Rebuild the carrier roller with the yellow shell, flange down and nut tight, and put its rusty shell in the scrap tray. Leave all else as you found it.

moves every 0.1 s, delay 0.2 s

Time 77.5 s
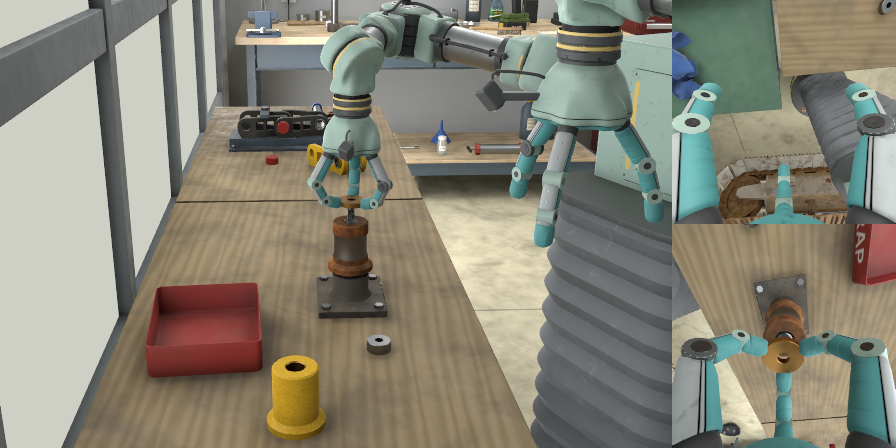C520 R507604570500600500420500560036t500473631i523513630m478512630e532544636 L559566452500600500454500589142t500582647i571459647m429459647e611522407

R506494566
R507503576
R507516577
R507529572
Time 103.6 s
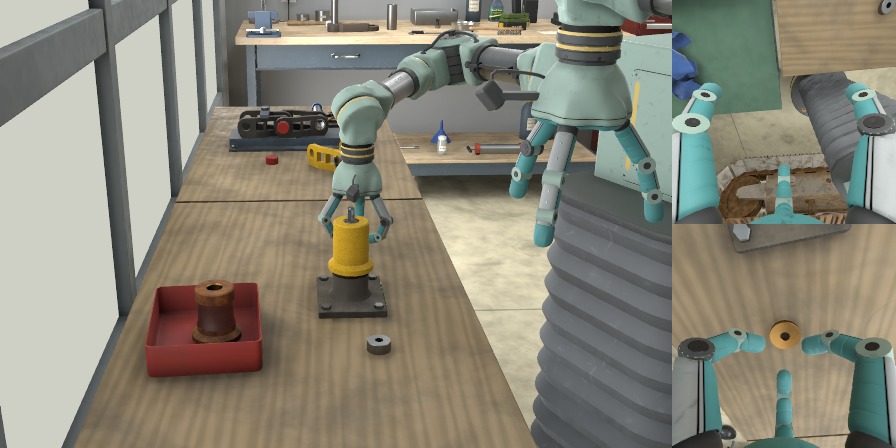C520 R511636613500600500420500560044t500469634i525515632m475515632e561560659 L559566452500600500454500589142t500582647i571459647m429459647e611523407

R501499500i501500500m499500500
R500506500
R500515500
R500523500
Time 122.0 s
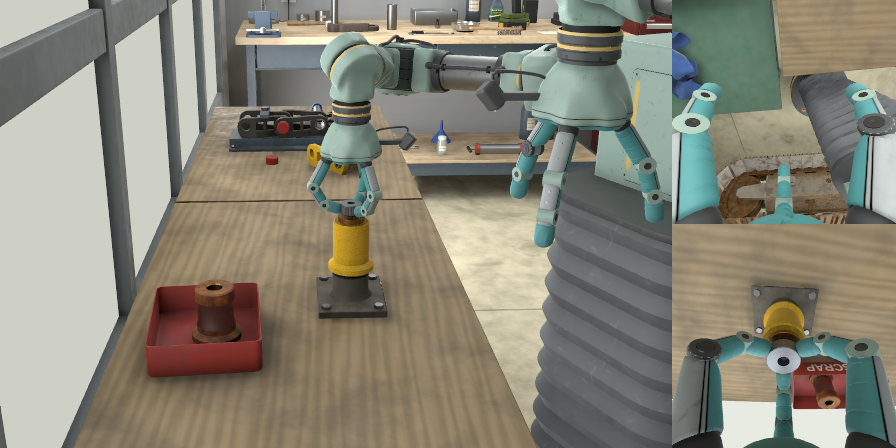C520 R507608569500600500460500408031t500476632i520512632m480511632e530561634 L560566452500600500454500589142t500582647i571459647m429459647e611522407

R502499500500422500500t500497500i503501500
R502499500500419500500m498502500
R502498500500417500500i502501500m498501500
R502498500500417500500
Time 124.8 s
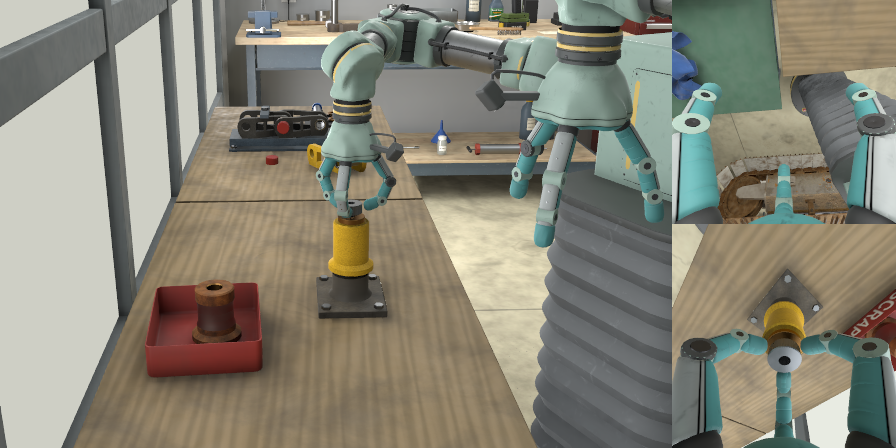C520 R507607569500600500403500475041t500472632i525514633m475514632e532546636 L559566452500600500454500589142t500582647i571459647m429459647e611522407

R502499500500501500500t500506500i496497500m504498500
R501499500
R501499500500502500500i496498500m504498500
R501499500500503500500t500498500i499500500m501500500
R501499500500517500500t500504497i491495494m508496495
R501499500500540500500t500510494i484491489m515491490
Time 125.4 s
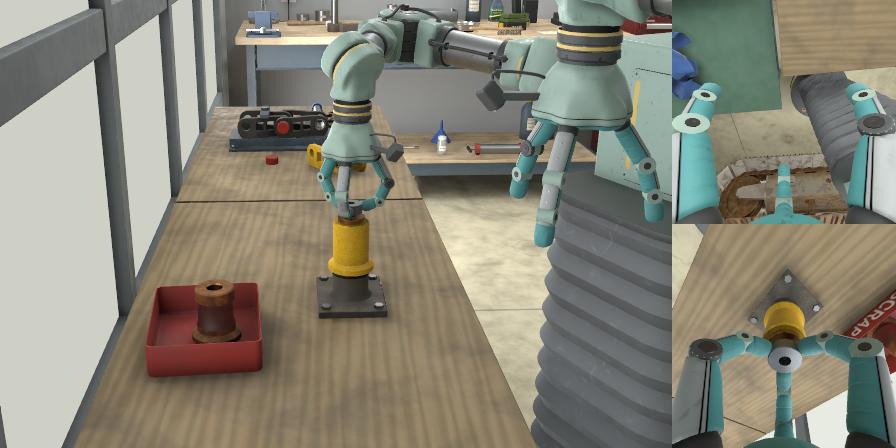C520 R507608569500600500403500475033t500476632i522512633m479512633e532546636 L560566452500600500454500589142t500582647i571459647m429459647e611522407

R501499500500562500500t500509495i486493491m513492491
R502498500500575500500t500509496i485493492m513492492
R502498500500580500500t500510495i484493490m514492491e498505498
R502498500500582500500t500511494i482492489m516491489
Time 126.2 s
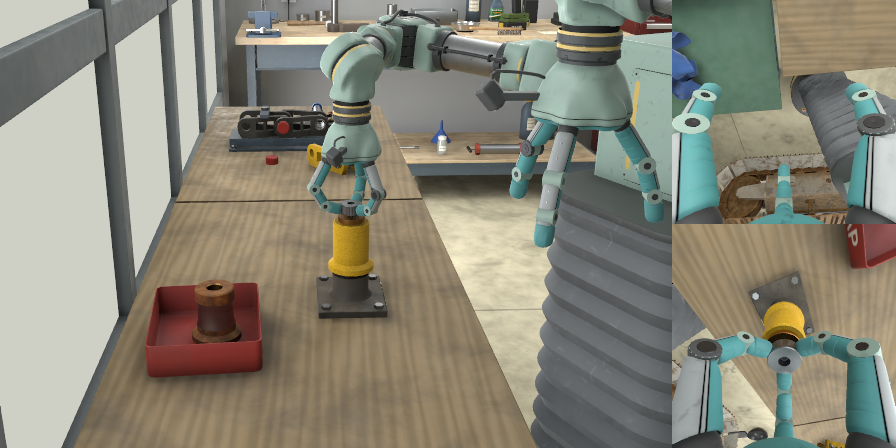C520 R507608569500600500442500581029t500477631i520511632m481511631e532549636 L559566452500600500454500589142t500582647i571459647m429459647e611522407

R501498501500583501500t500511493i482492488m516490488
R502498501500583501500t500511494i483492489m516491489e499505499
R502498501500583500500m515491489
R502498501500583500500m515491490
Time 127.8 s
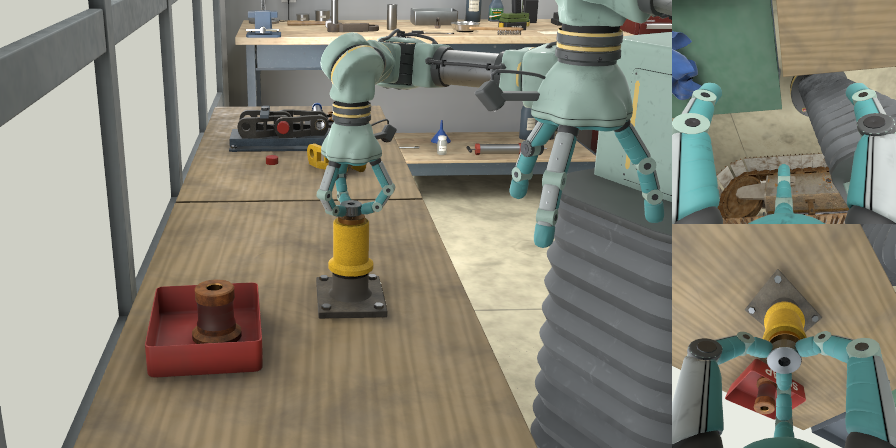C520 R507608569500600500517500401029t500478631i520511632m480511631e531559635 L559566452500600500454500589142t500582647i571459647m429459647e611522407

R502498500500522500500
Rt500507496i487495493m511493493
Rt500508496i486494492m513492492
Rt500509495i485494491m513492491
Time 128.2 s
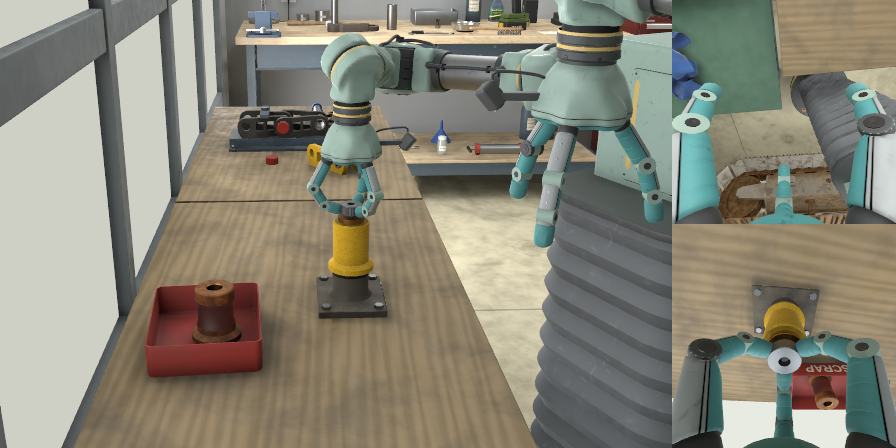C520 R507608569500600500458500409029t500478631i520511632m480512631e531561635 L559566452500600500454500589142t500582647i571459647m429459647e611522407

Rt500507497i489495494m510494494
R502498500500498500500t500502499i496498498m504498498
R502498500500492500500t500499500i501500500m499500500
R502498500500472500500t500498500i502501500m498501500
R501498500500449500500t500496500i503501500m498501500
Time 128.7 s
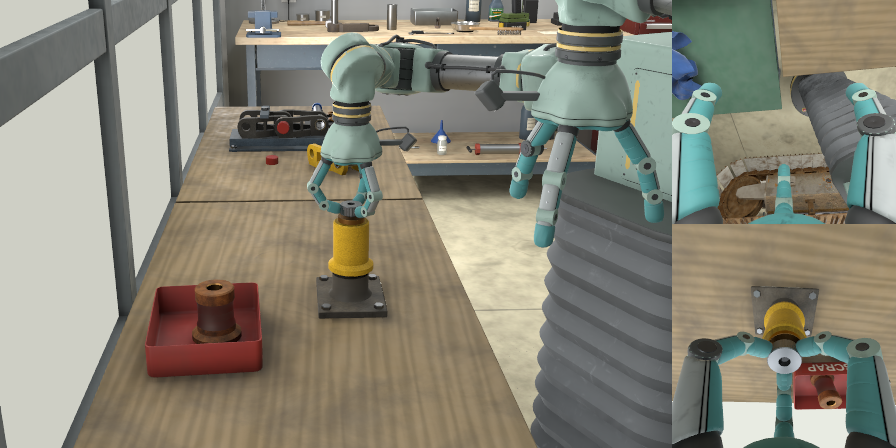C520 R507608569500600500457500410031t500477631i521511632m480512632e531561635 L559566452500600500454500589142t500582647i571459647m429459647e611522407

R501498500500430500500m498502500
R501499500500421500500i502501500
R501499500500418500500t500499500
R502499500500418500500t500499500
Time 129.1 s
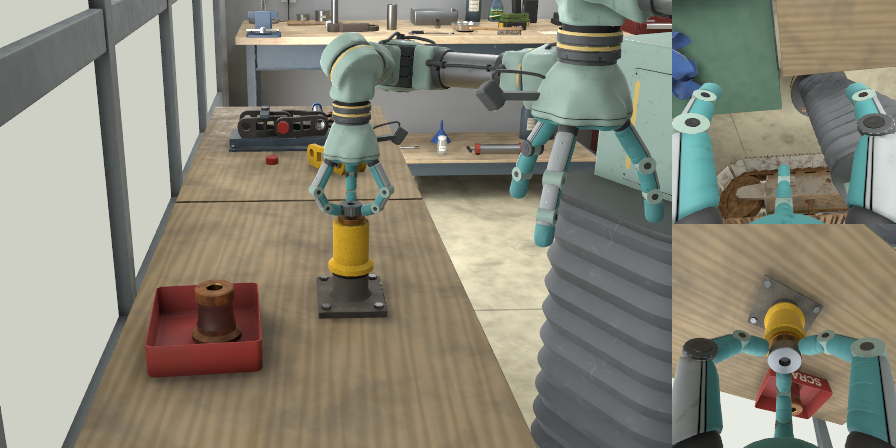C520 R507608570500600500509500400037t500474631i523513632m477513632e531560635 L560566452500600500454500589142t500582647i571459647m429459647e611522407

R502498499500418500500t500499501m499500500
R502498500500418501500t500499501i500501500
R501498499500417501500t500499501e499489499 Le499502500
R501498500500417500500
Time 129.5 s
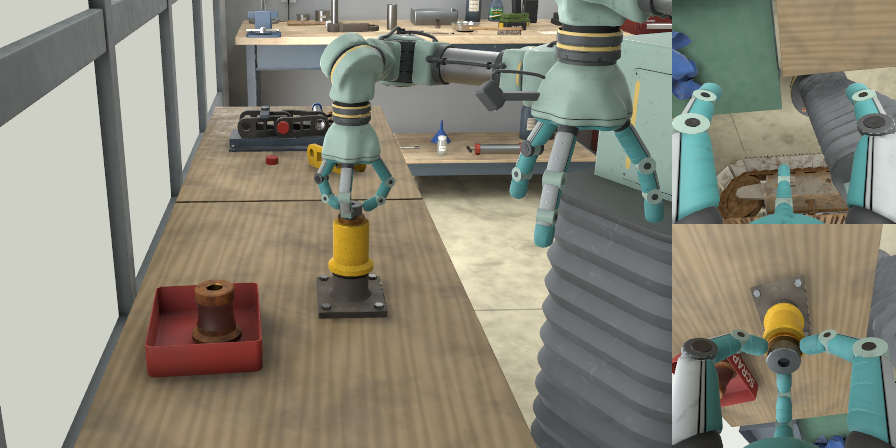C520 R507608570500600500583500444040t500472632i524513632m476514632e531557635 L559566452500600500454500589142t500582647i571459647m429459647e611522407

R501498500500417500500
R502498500500418500500
R502499500500418500500
R502499500500418500500
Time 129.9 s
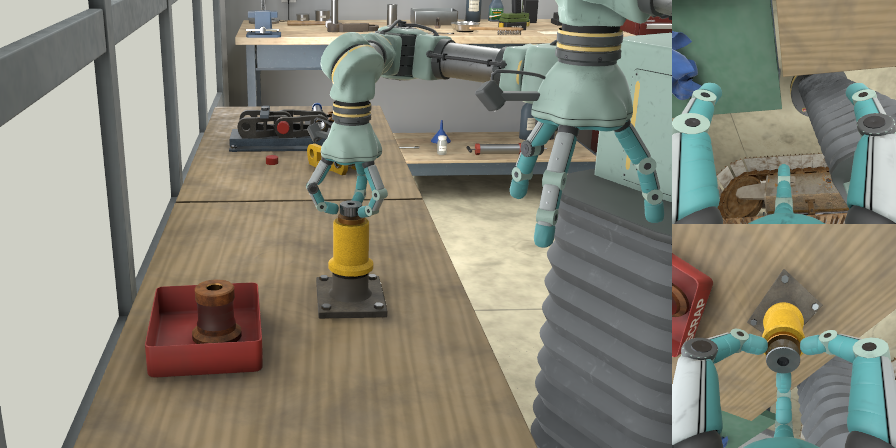C520 R507608569500600500595500530040t500472633i524514632m476514632e531554635 L560566452500600500454500589142t500582647i571459647m429459647e611523407

R501499500500417500500
R501498499500417500500
R501498500500417500500
R502498499500417500500
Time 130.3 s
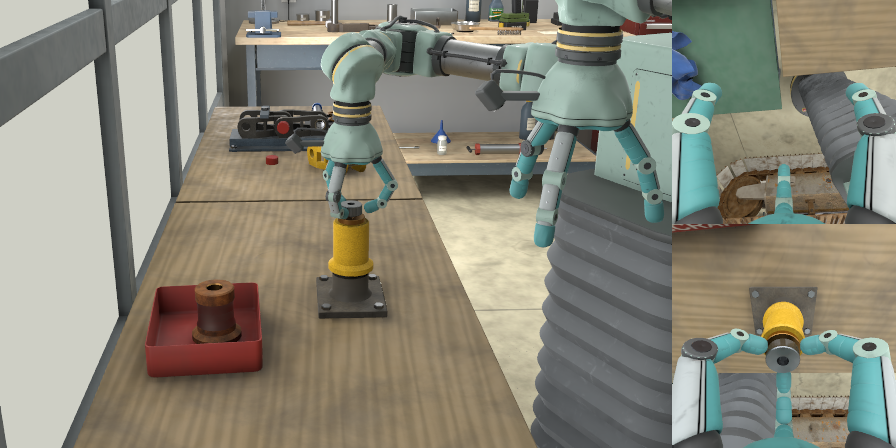C520 R507608570500600500536500593040t500472633i524514632m476514632e531552636 L559566452500600500454500589142t500582647i571459647m429459647e611523407

R502499500500417500500e499490497
R502499500500417500500
R501498500500418500500
R501498500500418500500
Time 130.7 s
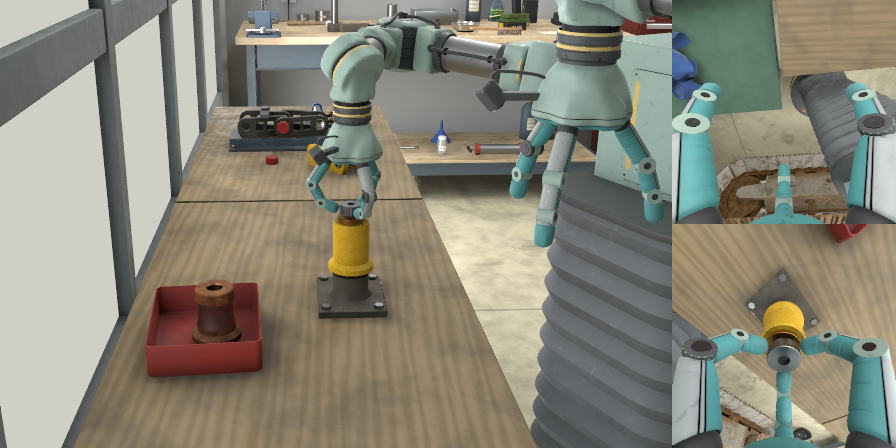C520 R507608570500600500450500586040t500472633i524514632m476514632e531550636 L559566452500600500454500589142t500582647i571459647m429459647e611523407

R501498499500418500500
R501499499500421500500
R502499499500442500500
R502499500500466500500
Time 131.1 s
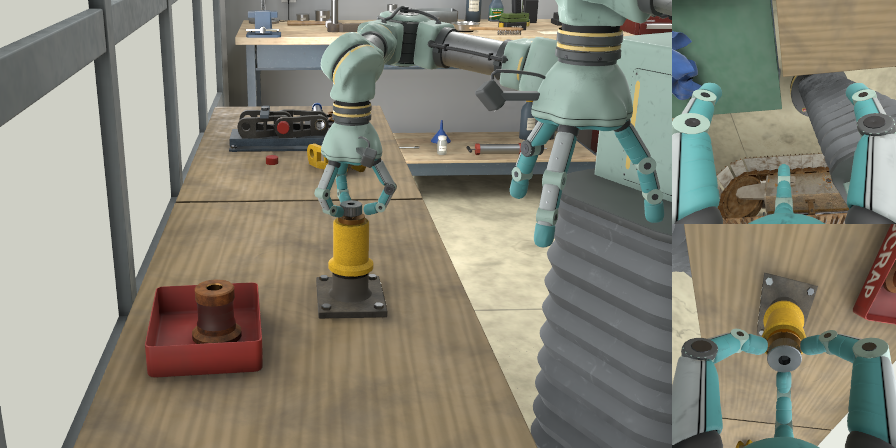C520 R507608570500600500401500515040t500472633i524514632m476514632e532547636 L560566452500600500454500589142t500582647i571459647m429459647e611523407

hold
hold
hold
hold
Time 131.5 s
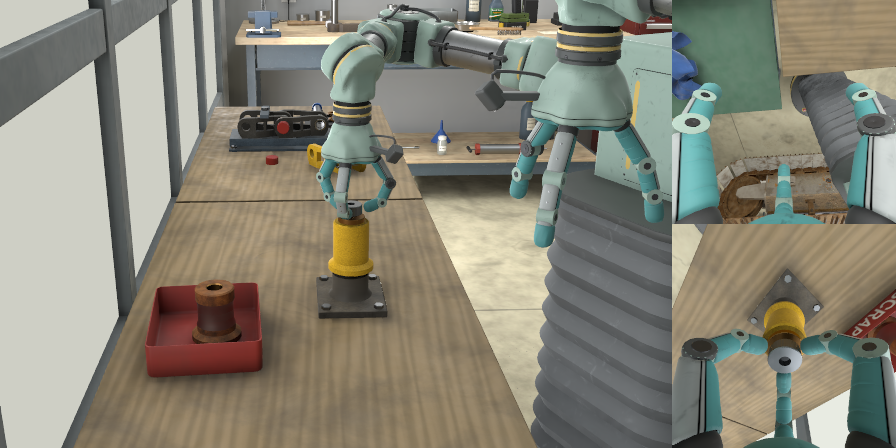C520 R507608569500600500403500475040t500472633i524514632m476514632e532546636 L560566452500600500454500589142t500582647i571459647m429459647e611523407

R501498499t500505500i496497500m504498500
R501498499500501500500
R501498499500503500500t500505500i496497500
R501498500500508500500t500501500i501500500m503498500
R501498500500528500500t500506496i489494493m510494494
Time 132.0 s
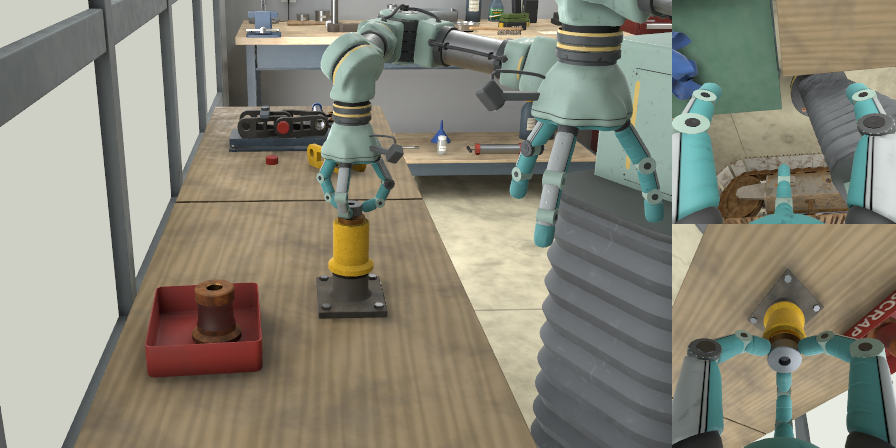C520 R507608569500600500403500475034t500476633i522513633m478512632e532546636 L559566452500600500454500589142t500582647i571459647m429459647e611523407

R501498500500551500500t500513491i480489485m519489486
R501498500500569500500
R501498500500578500500t500511493i482491488m515491489
R501497499500581501500t500511494i483492490m514491491e498504498
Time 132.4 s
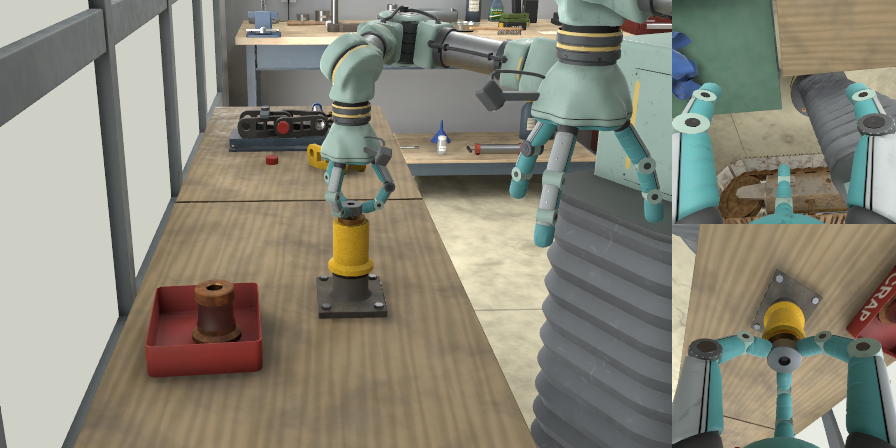C520 R507608569500600500400500508030t500477632i521511632m481511631e532547635 L559566452500600500454500589142t500582647i571459647m429459647e611523407

R501497499500583501500t500512493i481492488m515490489
R501498499500583501500i481491487
R501498500500583500500t500513492i480491486m517490487
R501498500500583500500t500512493i482491488m516490489
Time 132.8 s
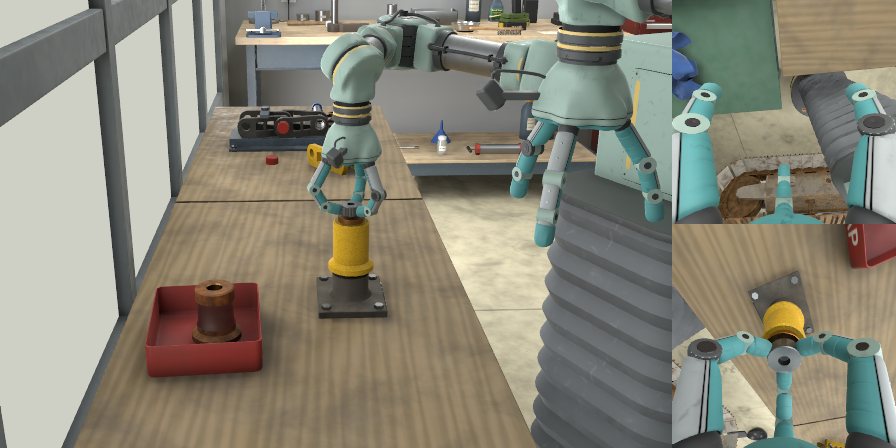C520 R507608569500600500442500581030t500477632i521511632m481511632e532549636 L560566452500600500454500589142t500582647i571459647m429459647e611523407

R501498500500583500500t500511493m515491489
R501498500500583500500i483492490m514491490
R501498500500583500500t500510494
R501498500500583500500i484493490m513491491e498503497
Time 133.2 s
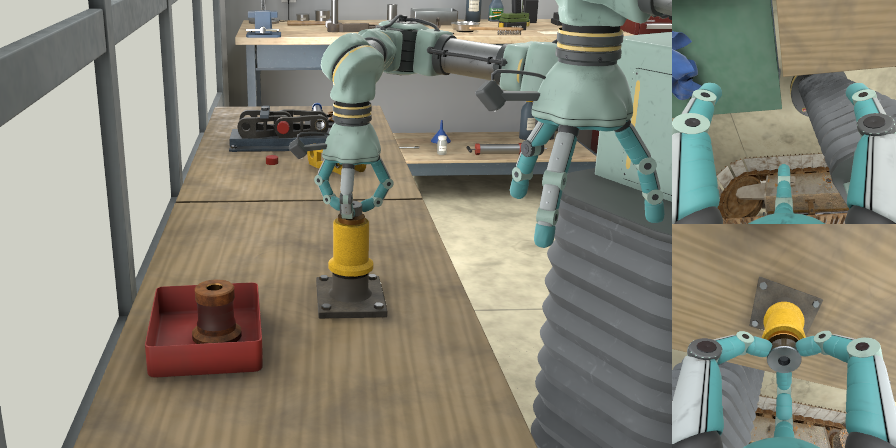C520 R507608569500600500527500596030t500477632i521511632m481511632e531551636 L560566452500600500454500589142t500582647i571459647m429459647e611523407

R501498500501583500500
R501498500500583500500i485493491m513492491
R501498501500583500500
R501498501500583500500t500509494
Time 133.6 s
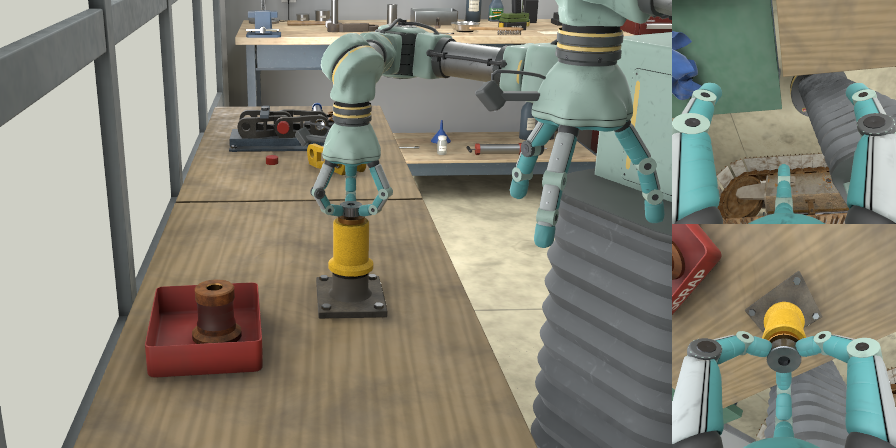C520 R507608569500600500592500539030t500477632i520511632m481511632e531553636 L560566452500600500454500589142t500582647i571459647m429459647e611523407

R501498501500583500500m512492491
R501498501500583500500
R501498501500583500500
R502498501500583500500
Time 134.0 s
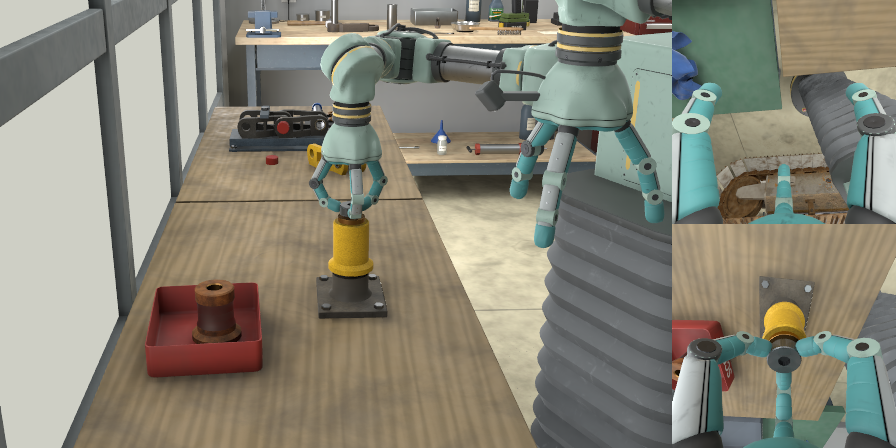C520 R507608569500600500588500452030t500477632i520511632m481511632e531556635 L559566452500600500454500589142t500582647i571459647m429459647e611523407

R502498500500583500500
R502498500500582500500
R502497500500578500500
R502497500500558500500
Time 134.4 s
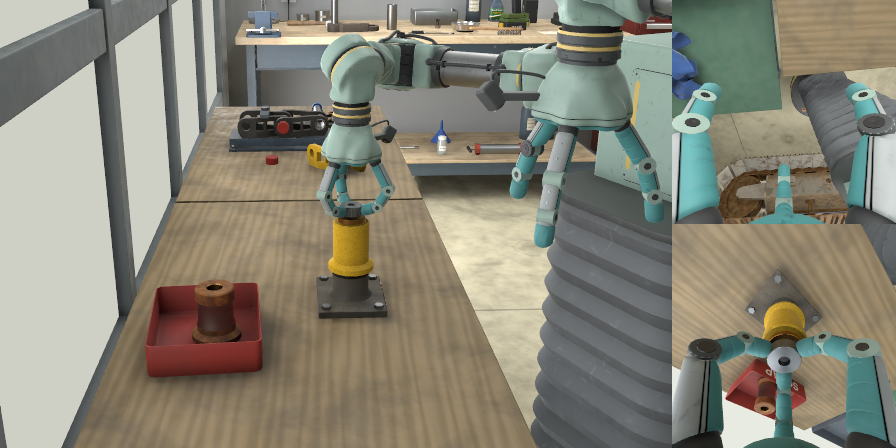C520 R507608569500600500517500401030t500477632i520511632m480511632e531559635 L559566452500600500454500589142t500582647i571459647m429459647e611523407

hold
R502497500500514500500t500507496i487494493m511492493
Rt500508495i486493491m512491491
Rt500505497i490495494m508494494
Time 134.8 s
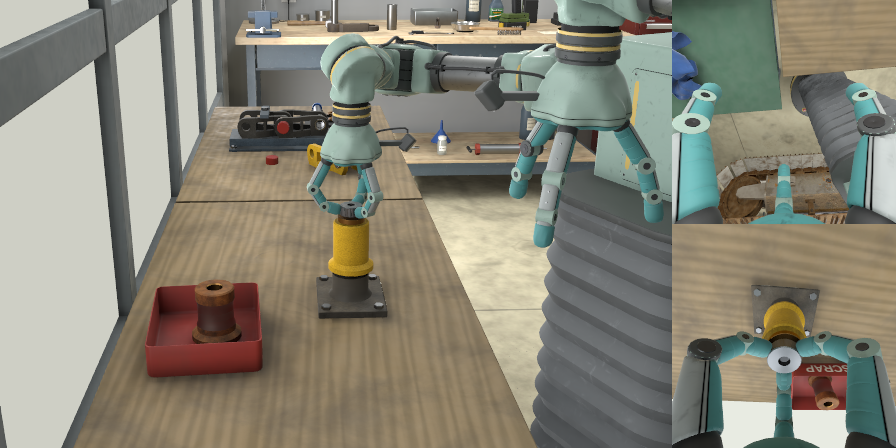C520 R507608569500600500458500409030t500477632i520511632m481511632e531561635 L559566452500600500454500589142t500582647i571459647m429459647e611523407

Rt500506497i489495494m509493494
R502497500500499500500t500503498i494497497m505496497
R502497500500497500500t500501500i499500500m501500500
R502498500500483500500t500499500i501501500m499501500
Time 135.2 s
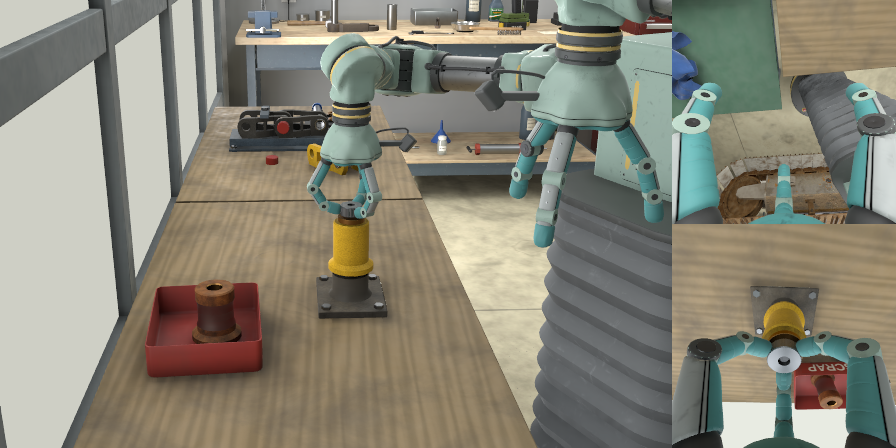C520 R507608569500600500456500410030t500477632i520511632m480511632e531561635 L559566452500600500454500589142t500582647i571459647m429459647e611523407

R502498500500460500500t500497500i502501500m498501500
R501498500500438500500t500496499i503501499m497502499
R501498500500425500500e499489500
R501499500500420500500
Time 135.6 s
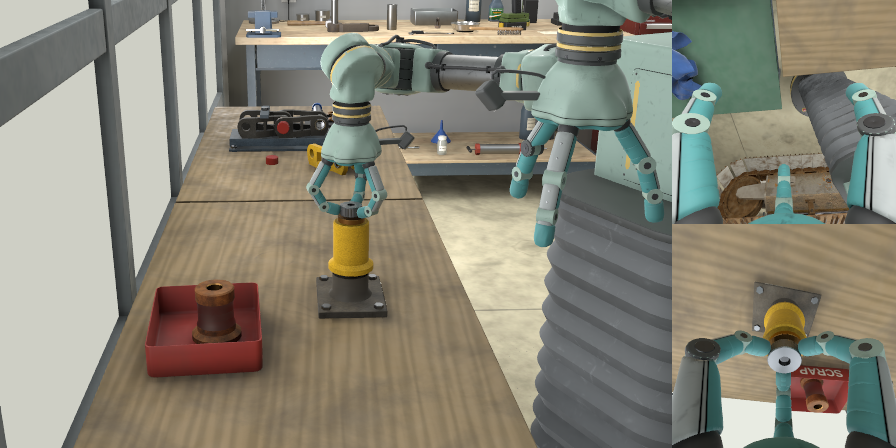C520 R507608569500600500478500402035t500474632i522513633m478512632e531561635 L560566452500600500454500589142t500582647i571459647m429459647e611523407

R501499500500418501500t500499500i501501500m499501500
R502499499500417500500t500499501m499501501
R502498500500417500500
R502498499500417500500t500500501
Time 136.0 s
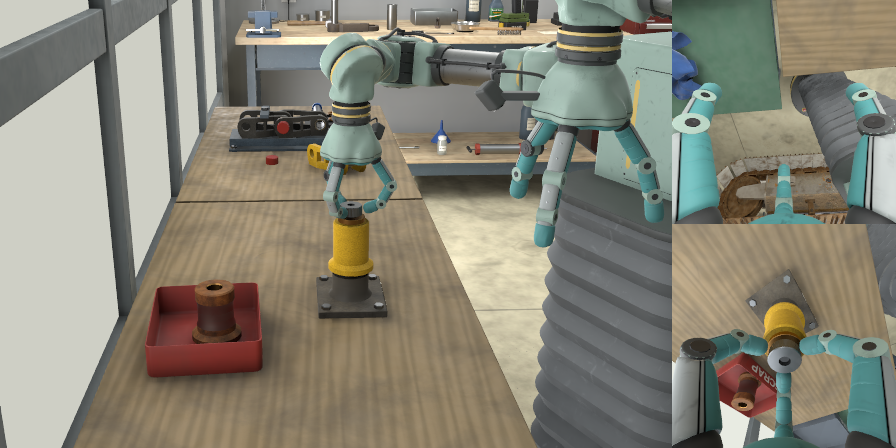C520 R507608569500600500560500420040t500472631i524514632m476514632e531558635 L559566452500600500454500589142t500582647i571459647m429459647e611523407

R501498500500417500500
R501499500500417500500
R501498500500418500500i500500501
R502499500500418500500
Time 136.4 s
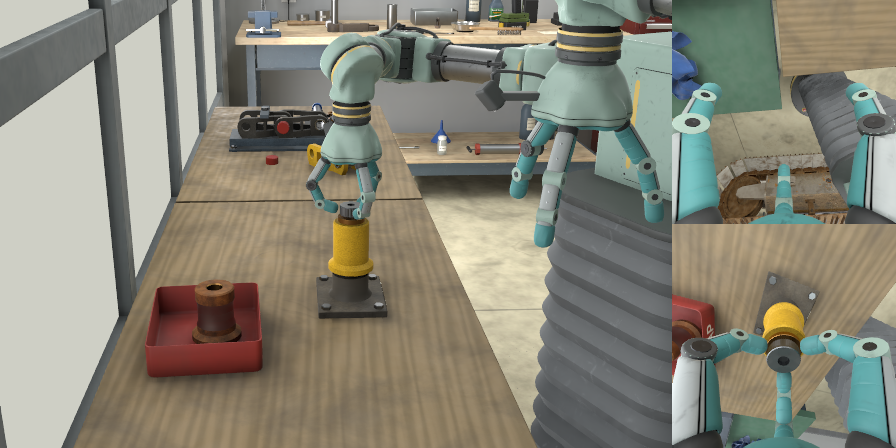C520 R507608569500600500600500497041t500472633i524514632m476514632e531555635 L560566452500600500454500589142t500582647i571459647m429459647e611523407

R502498499499418500500e500490499
R502499500500417500500
R502498500500417500500
R501498500500417500500
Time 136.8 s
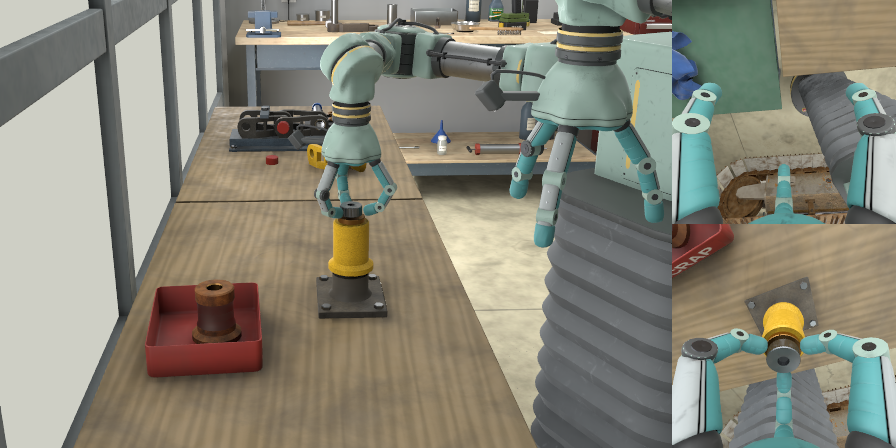C520 R507608569500600500565500576041t500472633i524514633m476514632e531553635 L559566452500600500454500589142t500582647i571459647m429459647e611523407

R501498499500417500500
R501498499500417500500
R501499500500418500500
R501499500500418500500
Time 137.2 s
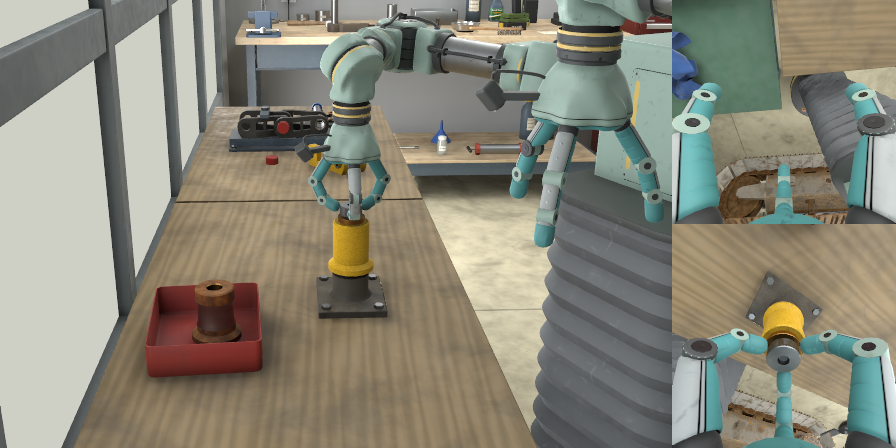C520 R507608569500600500481500598041t500472633i524514633m476514632e531550635 L560566452500600500454500589142t500582647i571459647m429459647e611523407

R501498500500418500500
R502498500500417500500
R502498499500417500500e500489499
R502499499500430500500
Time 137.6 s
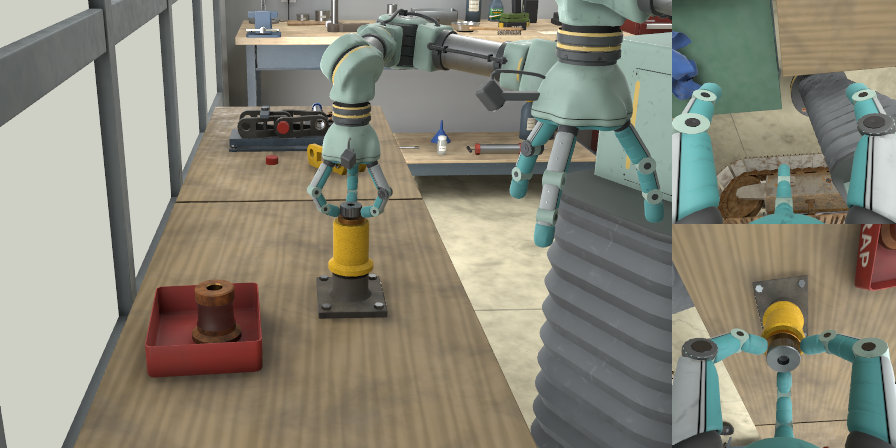C520 R507608569500600500412500547041t500472633i524514633m476514632e531549635 L559566452500600500454500589142t500582647i571459647m429459647e611523407

R501499500500455500500
R501498500500478500500
R501498500
R501498500500498500500
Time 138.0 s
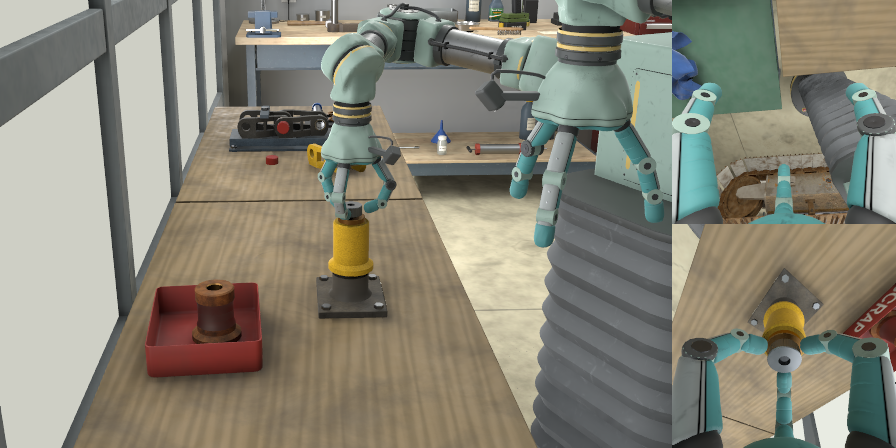C520 R507608569500600500402500479041t500472633i524514633m476514632e532546635 L560566452500600500454500589142t500582647i571459647m429459647e611523407

hold
hold
R502499499t500505500i496498500m503498500
R502499499500501500500i495497500m504497500
R502499499500502500500t500505500
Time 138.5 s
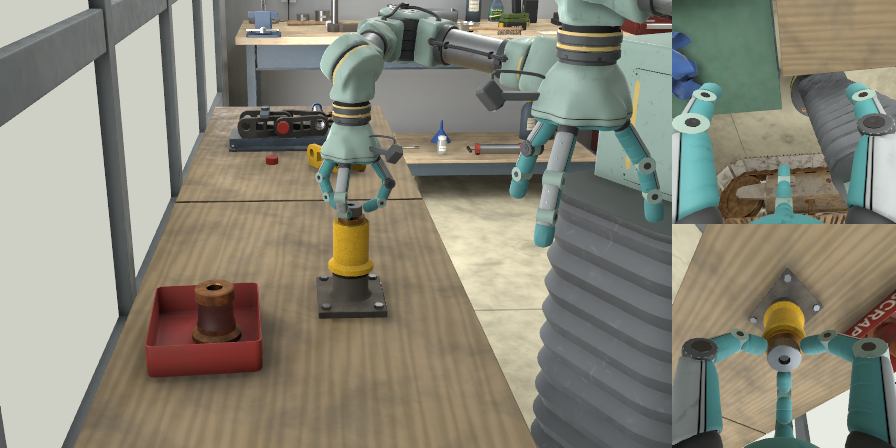C520 R507608570500600500403500475041t500472633i524514633m476514632e532546635 L559566452500600500454500589142t500582647i571459647m429459647e611523407

R502499500500508500500t500499500i499499499m502499500
R502499500500528500500t500506496i490494493m509495494
R502499500500551500500t500512492i482490487m517491488
R502499500500570500500t500514492i480489486m518489487
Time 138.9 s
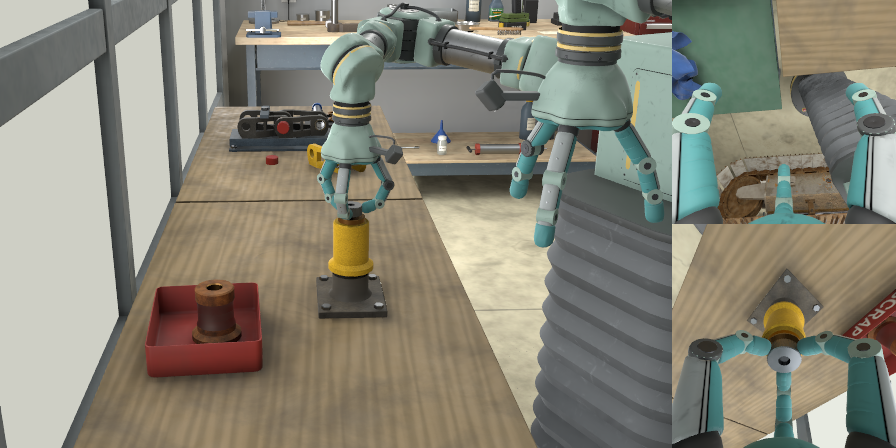C520 R507608569500600500403500477034t500475633i521512633m478512633e532546635 L560566452500600500454500589142t500582647i571459647m429459647e611523407

R502498500500578500500t500512493i482491488m516490489
R502498500500581500500i481491487
R502498500500582500500t500513492i479490486m517488487
R502498500500583500500t500514492i478490485m518487486
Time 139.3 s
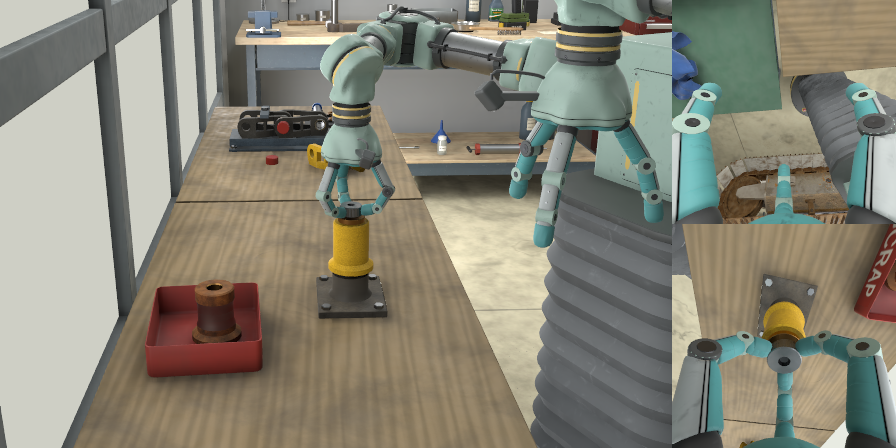C520 R507609569500600500408500538030t500477631i521511632m481512631e532548636 L559566452500600500454500589142t500582647i571459647m429459647e611523407

R501498500501583501500
R501498500501583500500t500513492i479490486m517487487
R501498500501583500500i480491487m516488488
R502498500500583500500t500512493m515488488e498503497
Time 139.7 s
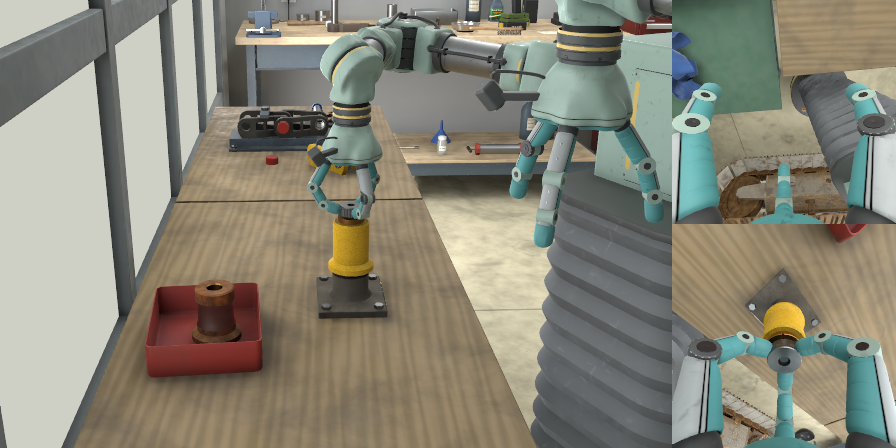C520 R507609569500600500472501596030t500477631i521510632m481512631e531550636 L559566452500600500454500589142t500582647i571459647m429459647e611523407

R502498500500583501500t500511493i481492488m515489489
R502498500500583501500i482492488m514489489
R502498500500583500500t500511494i482493489
R502498500500583500500m514489490
